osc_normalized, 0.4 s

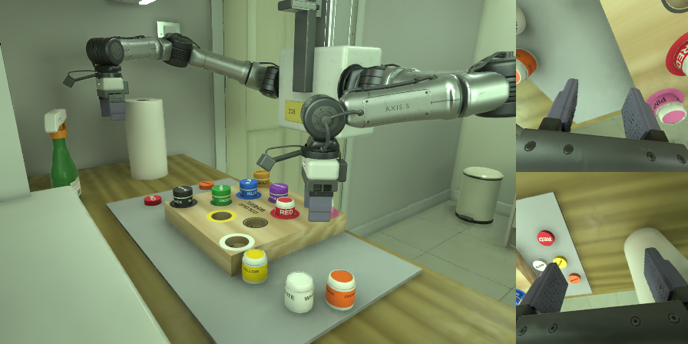R 642 -224 236, 0 0 -100, 1 -100 0, 94. L 440 412 114, 0 0 -100, -60 -80 0, 55. Base. Camera 878 828 366, -56 -78 -29, -81 58 1

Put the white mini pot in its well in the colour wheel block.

[0.000, 0.000, 0.000, 0.000, 0.000, 0.000, -0.99, 0.438, 0.324, -0.110, 0.003, 0.003, -0.223, -0.16, 0.000, 0.000, 0.000]
